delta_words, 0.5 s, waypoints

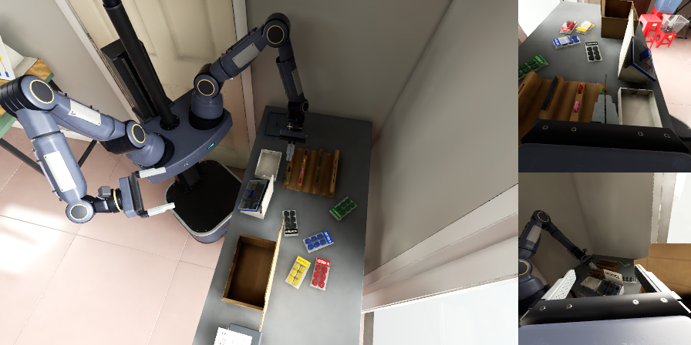R -308 738 376, 92 16 35, 34 12 -93, 110. L 92 1032 661, -18 64 -75, -97 1 23, 1. Base. Camera 1131, -3 87 50, 100 4 0

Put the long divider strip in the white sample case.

R tipaway 0 L left 88 down 29 away 16 tipaway 1 close 1 B500500500
